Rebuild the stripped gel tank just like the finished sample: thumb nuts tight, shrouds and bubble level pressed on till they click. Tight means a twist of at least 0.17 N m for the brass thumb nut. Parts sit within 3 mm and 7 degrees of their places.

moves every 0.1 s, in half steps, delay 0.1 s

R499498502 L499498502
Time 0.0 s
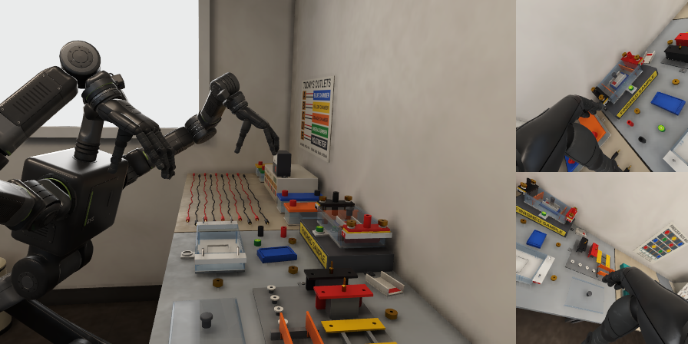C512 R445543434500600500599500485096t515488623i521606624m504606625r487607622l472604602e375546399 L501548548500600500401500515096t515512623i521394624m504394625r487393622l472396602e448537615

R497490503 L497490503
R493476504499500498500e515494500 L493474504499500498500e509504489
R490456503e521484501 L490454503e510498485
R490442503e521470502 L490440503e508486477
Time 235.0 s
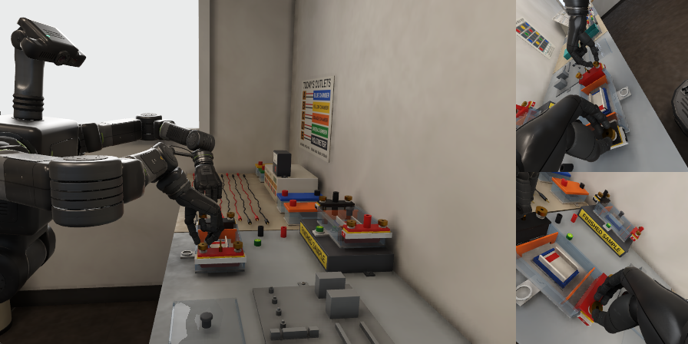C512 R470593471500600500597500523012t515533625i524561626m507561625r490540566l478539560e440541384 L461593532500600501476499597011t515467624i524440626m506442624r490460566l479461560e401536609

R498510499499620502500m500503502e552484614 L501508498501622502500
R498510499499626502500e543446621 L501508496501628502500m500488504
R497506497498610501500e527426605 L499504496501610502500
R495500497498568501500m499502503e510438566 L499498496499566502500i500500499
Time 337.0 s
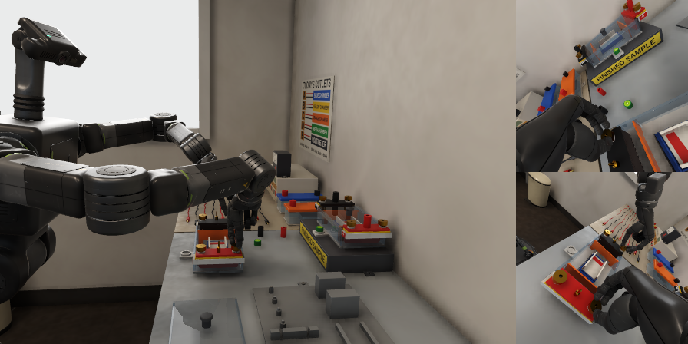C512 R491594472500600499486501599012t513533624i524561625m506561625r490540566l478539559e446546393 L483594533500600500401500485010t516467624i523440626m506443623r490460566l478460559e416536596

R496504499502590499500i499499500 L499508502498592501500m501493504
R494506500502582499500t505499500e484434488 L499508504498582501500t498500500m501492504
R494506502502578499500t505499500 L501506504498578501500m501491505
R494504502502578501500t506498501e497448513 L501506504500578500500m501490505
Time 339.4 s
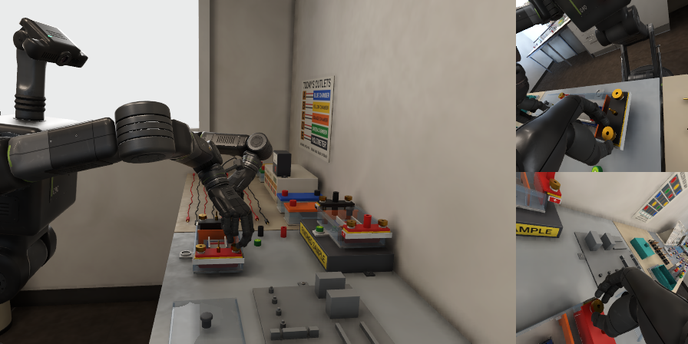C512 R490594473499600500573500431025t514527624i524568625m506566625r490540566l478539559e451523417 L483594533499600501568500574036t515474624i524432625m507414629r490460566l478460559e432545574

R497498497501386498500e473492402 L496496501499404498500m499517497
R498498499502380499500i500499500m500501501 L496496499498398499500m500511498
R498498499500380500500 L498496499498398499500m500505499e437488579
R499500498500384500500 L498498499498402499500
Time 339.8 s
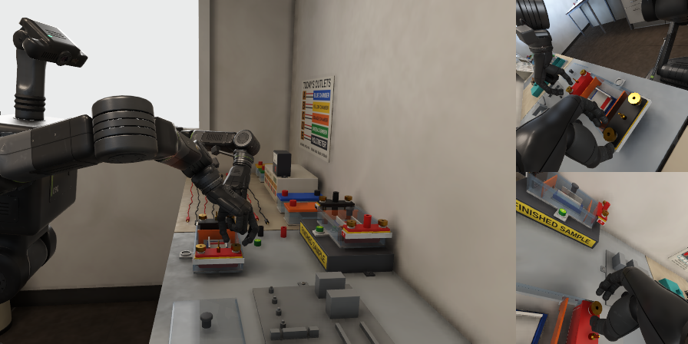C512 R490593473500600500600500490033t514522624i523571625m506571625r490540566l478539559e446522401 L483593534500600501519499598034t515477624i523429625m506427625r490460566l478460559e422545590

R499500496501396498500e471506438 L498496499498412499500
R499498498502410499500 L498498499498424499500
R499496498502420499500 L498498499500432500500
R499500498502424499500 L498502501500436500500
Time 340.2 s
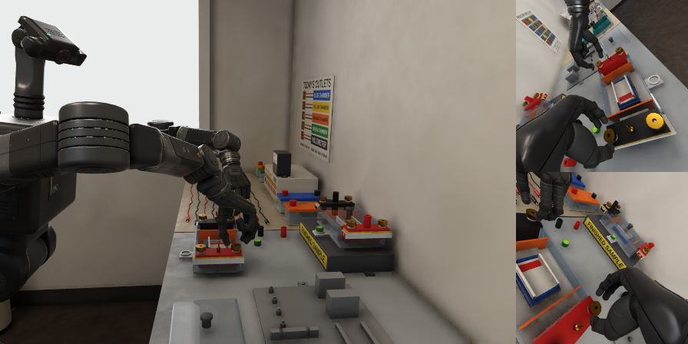C512 R490593473500600499582500557033t514522624i523570625m506571625r490540566l478539559e440523388 L483593534500600500460500592033t515477624i523429625m506429625r490460566l478460559e412541600

R502498499502424499500 L500498500500436500500
R502498499502424499500e511572493 L499496498498438501500
R500498500500416500500e518600504 L498496499498458501500e497478503
R498500499500408500500e525604522 L498498499500480500500
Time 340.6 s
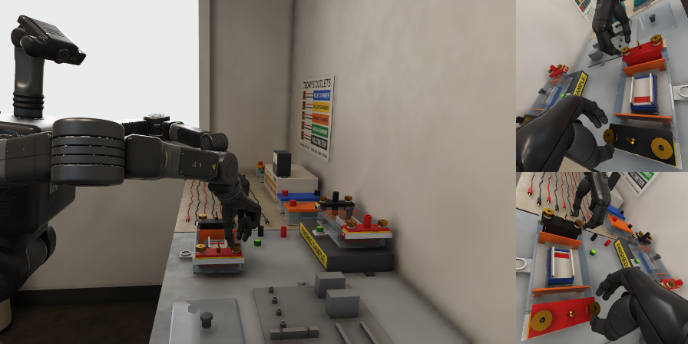C512 R490593473500600500545500589033t514522624i523570625m506571625r490540566l478539559e440530386 L483593534500600500427500568033t515477624i523429625m506429625r490460566l478460559e409536603

R499496498501396498500
R498498501501390498500
R499498502499382498500
R499498502500380500500e542506617
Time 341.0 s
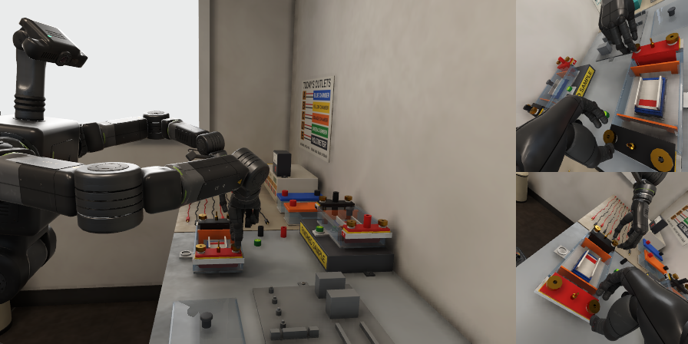C512 R491593472500600500482500598033t514522624i523570625m506571625r490540566l478539559e446546393 L483593533500600500421500561033t515477624i523429625m506429625r490460566l478460559e409534603

R498506501500402500500 L498506501
R498518501500446500500 L498518501
R498526499 L496526499
R499522496498498499500 L498520499
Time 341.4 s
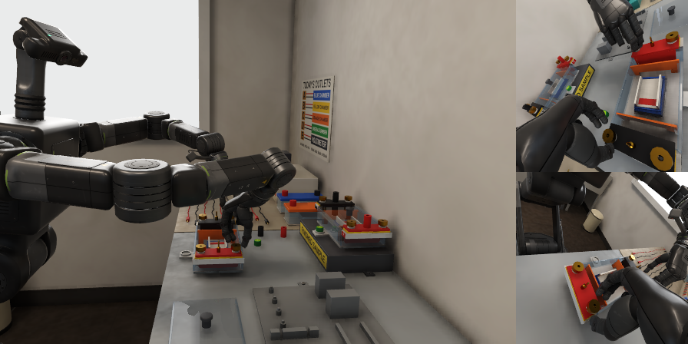C512 R491594473500600501428499569033t514522624i523570625m506571625r490540566l478539559e452548410 L483595534500600500421500561033t515477624i523429625m506429625r490460566l478460559e409535603

R499512496 L498510499
hold
hold
hold
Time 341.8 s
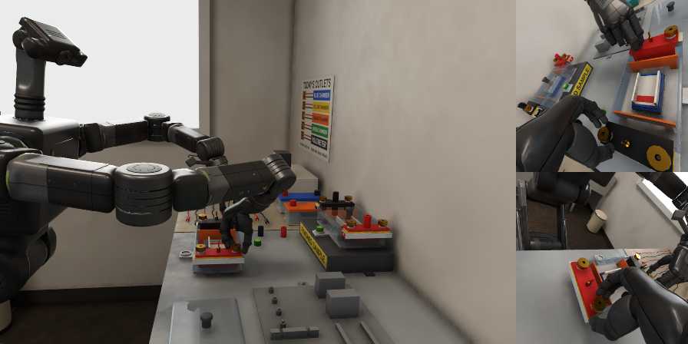C512 R491598473500600500427500568033t514522624i523570625m506571625r490540566l478539559e452549410 L483598534500600500421500561033t515477624i523429625m506429625r490460566l478460559e409536603

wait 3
R497498497
L497496497
hold
hold
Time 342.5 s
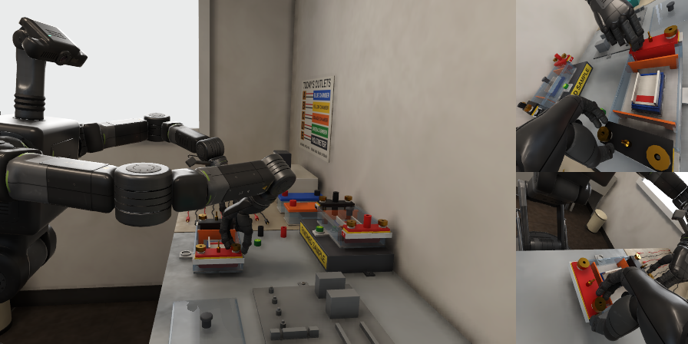C512 R491598472500600500427500569033t514522624i523570625m506571625r490540566l478539559e452549410 L483598533500600500421500561033t515477624i523429625m506429625r490460566l478460559e409536603

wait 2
R496496499t501502500i500497500m500498500
Rt501508500i500492500m500492500
R496496499t500511500i500488500m500489500
Rt500511500i500495500m500490500
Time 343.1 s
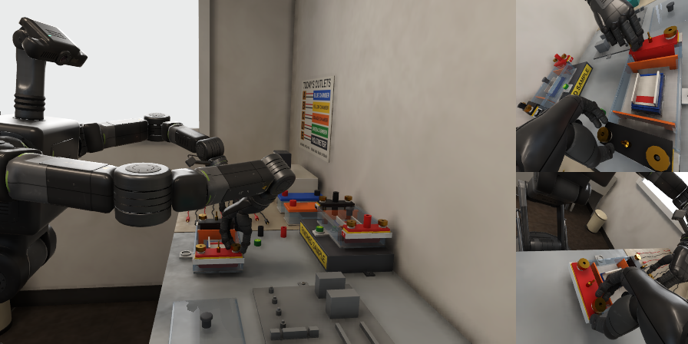C512 R490597472500600500427500569024t515527624i523566626m506567625r490540566l478539559e452549410 L483597533500600500421500561033t515477624i523429625m506429625r490460566l478460559e409536603

Rt500498500i500499500m500495500
R498498499500502500500t501504499i500496499m500499499
R498500499500516500500t502515495i499490497m500494497r500500498l501500498
R498500499500532500500t502521493i499488496m500493496r500500497
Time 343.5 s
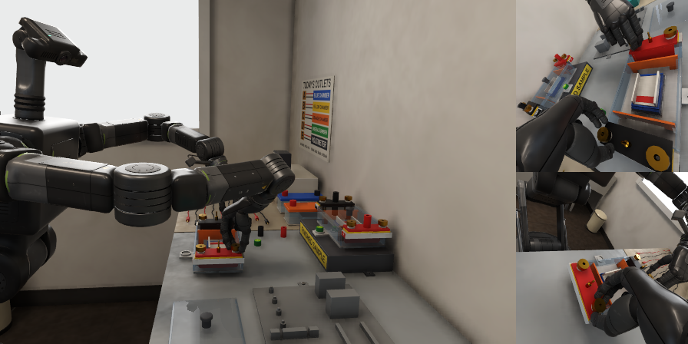C512 R490597472500600500428500569019t515528625i524562626m506562625r490540566l478539559e452549410 L483597533500600500421500561033t515477624i523429625m506429625r490460566l478460559e409536603

R498498499500542500500i498490497l501501497e488498458
R498498499500542500500t504520494i498489497m499491497r500500497
R498496499500542500500t505521493m499490496r500500497l501500498 L498498501
R498498499502544499500t507524492i498488496m499488495l500500498
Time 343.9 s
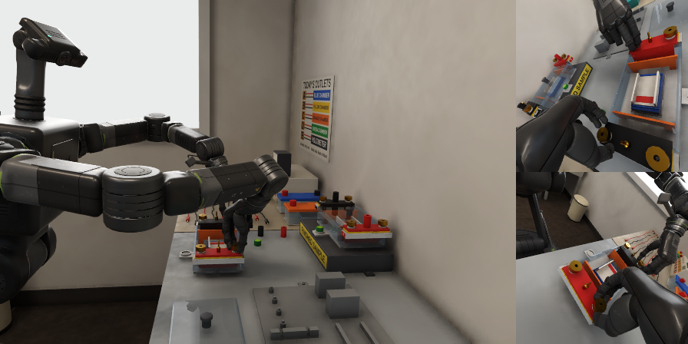C512 R490597472500600500448500586016t512530624i524560626m506562625r490540562l479540556e450549403 L483597533500600500421500561033t515477624i523429625m506429625r490460566l478460559e409536603

R498498499502544499500t507527490i497487495m499486494r500500497l500500498
R498498499502544499500t508526490l500500498
R498498501500542500500r500501497l500501498e485488467
R498498501500542500500l500501498
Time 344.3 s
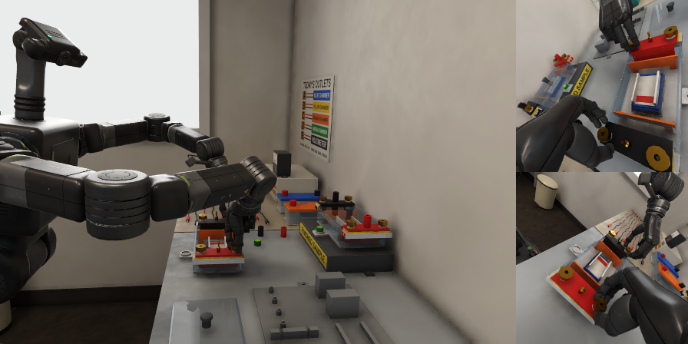C512 R490598472500600500475500597014t512531624i524559625m505561625r490540559l479540554e446549394 L483597533500600500421500561033t515477624i523429625m506429625r490460566l478460559e409536603

R498498501500544500500
R498498501500544500500r499501498l500501498
R498498501500544500500
R498496501500540500500
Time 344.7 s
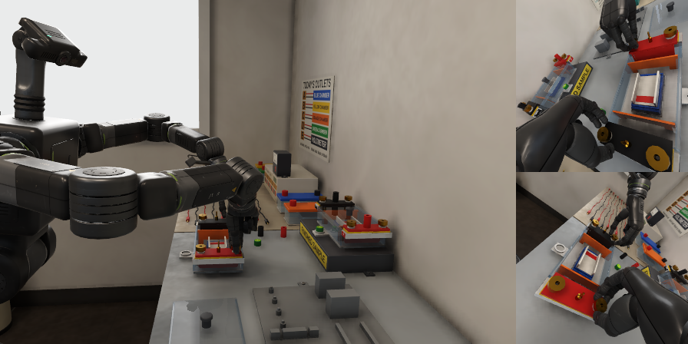C512 R490598472500600500503500600014t512531624i524559625m505561625r490541557l478541551e443547388 L483597533500600500421500561033t515477624i523429625m506429625r490460566l478460559e409536603

R500496500500528500500t510525490r500502499
hold
hold
hold
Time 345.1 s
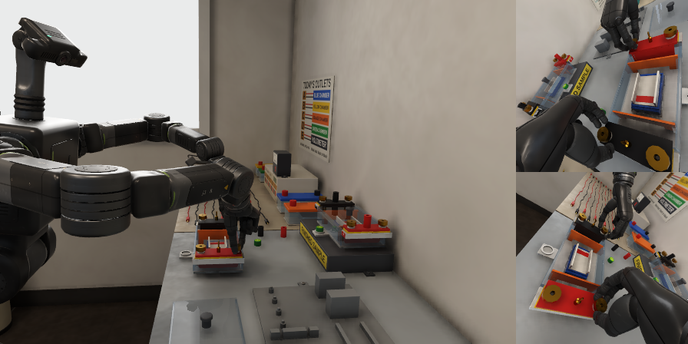C512 R490598472499600500519500598014t512532624i524559625m505562625r490543556l478542551e442545386 L483598533500600500421500561033t515477624i523429625m506429625r490460566l478460559e409536603

Rt505513496i498494498m501493497 L498498501500498500500t500495500i500505500m500505500
Rt499500500i500499500m500499500 L499498502t500490500i500510500m500511500
Rt500499500i500501500m500501500 Lt500489500i500511500m500512500
Rt500499500i500502500m499501500 Lt500498500i500501500m500501500
Rt501499500i500502500m500502500 Lt501491497i499501499m500501498r500500498l501500499
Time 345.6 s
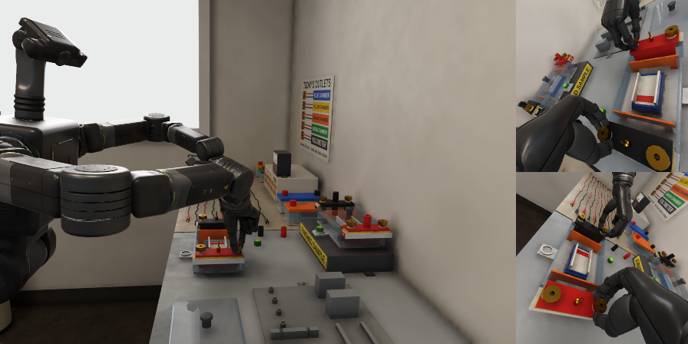C512 R490597472500600500519500598017t511529624i525560626m505563626r490543556l478542551e442545386 L483598534500600500420499560019t515471625i524437625m506437626r490460566l478460559e409536603

Rt501498500i500503500m500503500 L498498501499502498500t502481493i499506497m500505496r500500497l501500497
Rt502492500i500510500m500507500r500498504l500499503 L498498501499516498500t503475490i499510496m499509495
Rt502493500i499511499m501506499 L499496498499532498500t502478491r500500497
Rt502496500i499507499r500498507l501498506 L499496498498542501500t502477491i498513496m499511496r500500497l500500498
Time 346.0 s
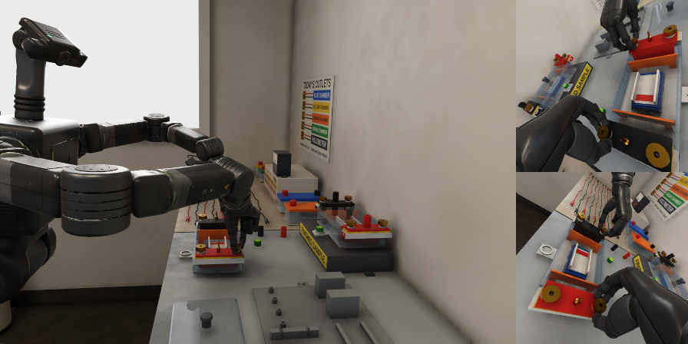C512 R490597472500600500519500598024t513527624i525565626m505566626r490543556l478541551e442545386 L482598534500600500422500563017t516468623i524436625m506437624r490460563l479460557e409537603

Ri499501500m501502500l500499504 L499496496500546500500m500510497l500500498
Rr500500503l500500502 L499496496500546500500t500478492r500500497l500499498
Rr500500502l500500502 L499496498500546500500r500500497l500499498
Rr500500502 L498496499500544500500t497479493i498511497m501506498l500499498
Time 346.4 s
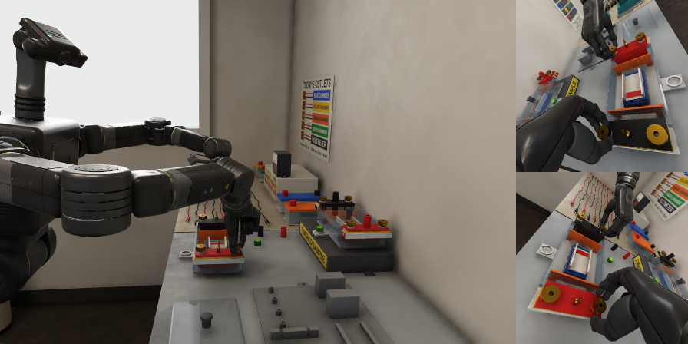C512 R490597472500600500519500598033t514522624i524571625m506571625r490541563l478540557e442545386 L483598534500600500443500582015t518468623i524437625m505440624r491460560l479460554e410541603

Rr500500502 L497496497500544500500t496477492i498513496m500507497r499499498l500499498
Rr500500502l500500502 L497496497500544500500l500499498e523510479
L497496497500546500500t494478491r500499498
Rl501500501 L497496497500546500500r500499499
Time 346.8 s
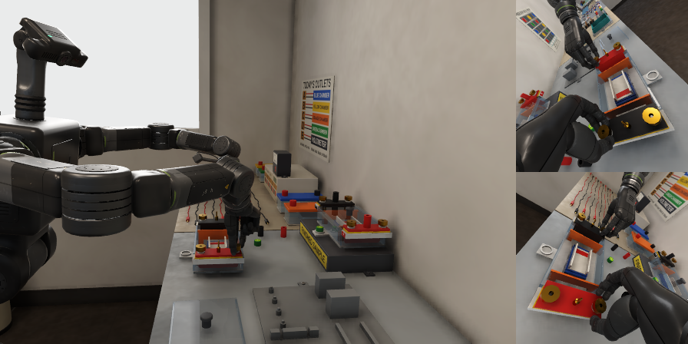C512 R490597472500600500519500598033t514522624i524571625m506571625r490541565l478539558e442545386 L483598534500600500465500594014t520467624i524437625m505440624r490460558l478459552e413544600

R498498499 L497496497500546500500
L497496497500546500500t493478491r500498499
L497496497500546500500
L497496497500546500500t492479491i498514495m501507497
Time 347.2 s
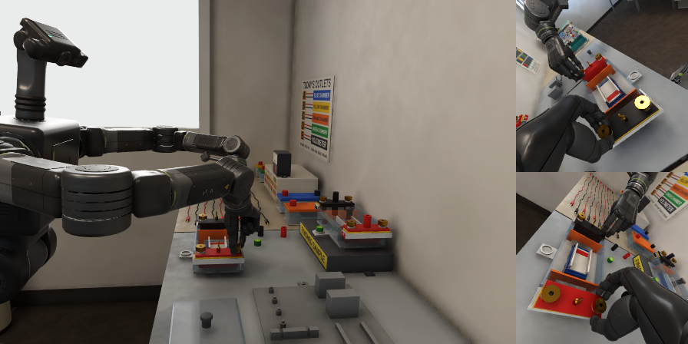C512 R490597472500600500519500598033t514522624i524571625m506571625r490541566l479539559e442545386 L483598534500600500498500600014t520467624i524436625m505440624r490458556l478458551e418546595

L497496497502544499500e533498460
L495496497502530499500t490479491
L495496497
hold
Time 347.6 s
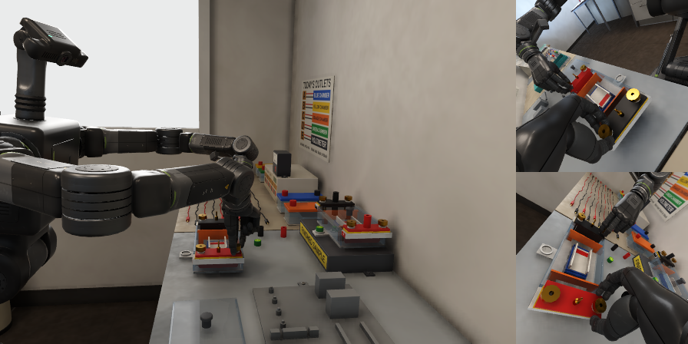C512 R490597472500600500519500598033t514522624i524571625m506571625r490541566l479539559e442545386 L483598534500600500524500597014t520468624i524436625m505442624r490457556l478458551e423547589

Lt489478491m501505498
hold
Lt493489497i499507498m501502499
Lt501500500i500501500m500500499
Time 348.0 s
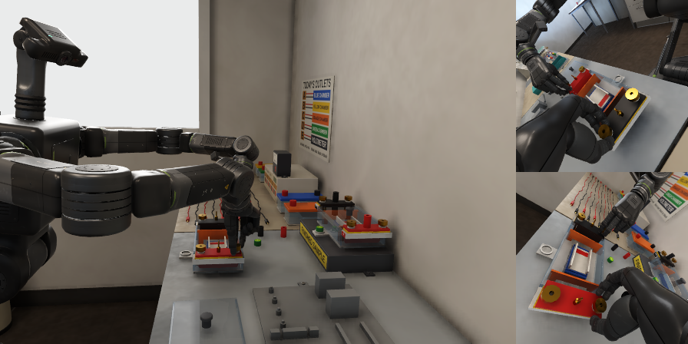C512 R490597472500600500519500598033t514522624i524571625m506571625r490541566l479539559e442545386 L483598534500600500525500597014t520468624i524436625m505441624r490457556l478458551e423547589

Lt500501500i500499500m500499500
Lt500501500i500498500m500498500
Lt498501500i500497500m500497500
Lt499501500i500497500m500497500
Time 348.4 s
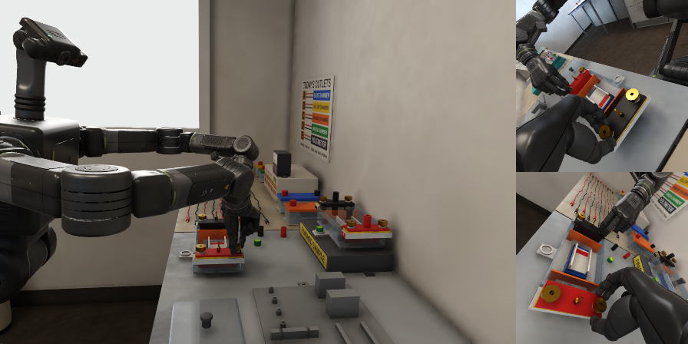C512 R490597472500600500519500598033t514522624i524571625m506571625r490541566l479539559e442545386 L483597534500600500525500597018t521471624i524435625m505440624r490457556l478458551e423547589

Lt496506500i500495500m500491501r500501504l500502502
Lt495507500m501491501l501503503
Lt495506500r500502507l500501504
Lt497502500l500501503
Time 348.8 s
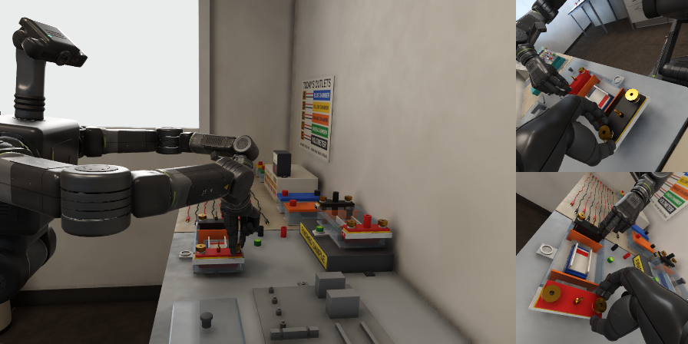C512 R490597472500600500519500598033t514522624i524571625m506571625r490541566l479539559e442545386 L483597534500600500526500597029t518475624i524430625m505432625r490458559l478460553e423547588

L498498501500494500500r499500503l500500502
L498498501500484500500r500500502l500500502
L498498501500480500500r500500502
Ll500500502
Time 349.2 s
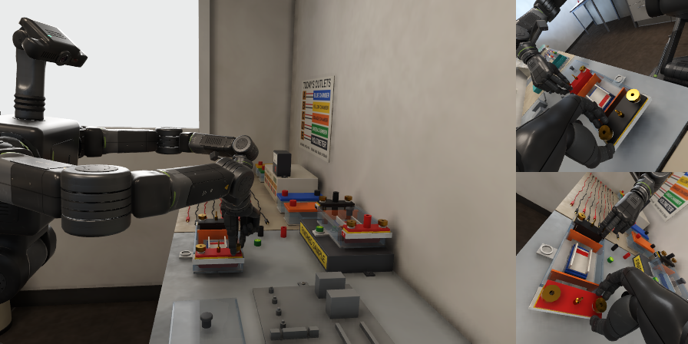C512 R490597472499600500519500598033t514522624i524571625m506571625r490541566l479539559e442545386 L483597534500600500521500598034t515478624i524429625m506429625r490459563l478461556e423547589

Lm501500500r500500502
Lr500501501l501500502
hold
Rt501502501i500497500m500497500
R498498501499500498500t501507501i500491500m500491500 Ll500500501
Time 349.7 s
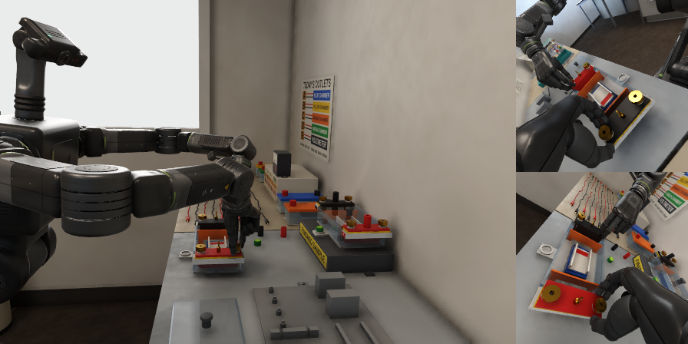C512 R490597472500600500519500598033t514522624i524571625m506571625r490541566l479539559e442545386 L483597534500600500516500599033t515478624i524429625m507429625r490460566l479461559e422547591

Rt501511500i500488500m500488500
Rt500503499i500498499m500498499
Rt501511497i499495498m500496498r500500498l500500499
Rt502521493i498491496m500492495r500500497l500500497
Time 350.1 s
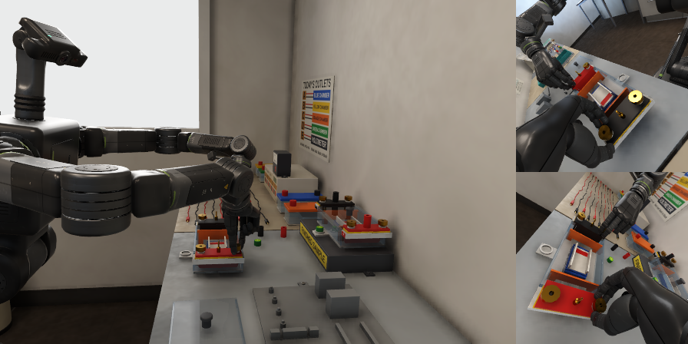C512 R490597472500600500519500598020t515529624i524564625m506564625r490541566l479539559e442545386 L483597534500600500516500599033t515478624i524429625m507429625r490460566l479461560e422547591

R498498499500502500500t503527490i498486496m500487495
R498496501500512500500r500500497
R498496501500524500500t503525490i498486495r500500497l501501498
R498496501500532500500m499488495l501501498e493482489
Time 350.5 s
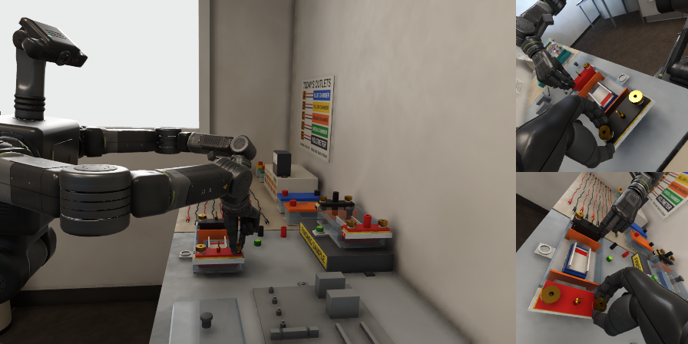C512 R490598472500600500521500598015t515532624i524562625m506562624r490540563l479540557e442545385 L483597534500600500516500599033t515478624i524429625m507429625r490460566l479461560e422547591

R498496501501534498500r500500497l501501498
R498498501499534498500t506525490l500500498
R500498500500534500500i497488496r500501497l500500498
R500496500500536500500
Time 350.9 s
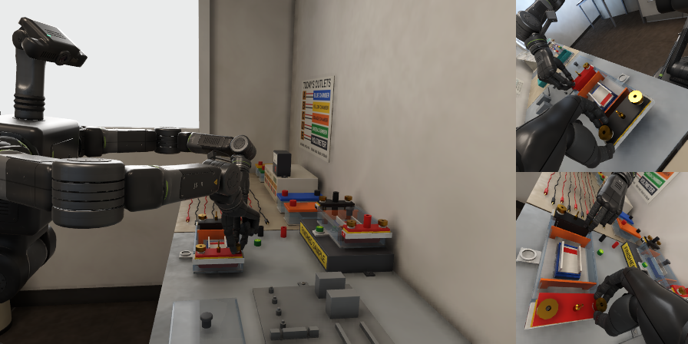C512 R490598472501600500544500590015t512532623i525561625m506562625r490541559l479540554e440542383 L483597534500600500516500599033t515478624i524429625m507429625r490460566l479461560e422547591

R498496501500534500500t509525490r500501498l500501498
R500496500500522500500
R500496500500510500500t511525490m499487494r499501498
hold
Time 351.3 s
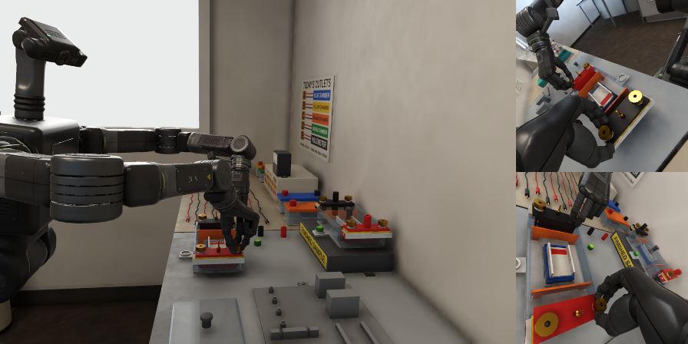C512 R490598472500600500559500581015t510532623i524561625m506563625r490542557l479541552e440540383 L483597534500600500516500599033t515478624i524429625m507429625r490460566l479461560e422547591

Rt512526490i497488496r499501499
hold
Rt507513496i498494498m500493497 L496498501t500494500i500506500m500505500
Rt499500500i500499500m501500500 L494498502t500489500i500511500m500510500
Rt499499500i500501500m500501500 L492498500t500488500i500512500m500511500
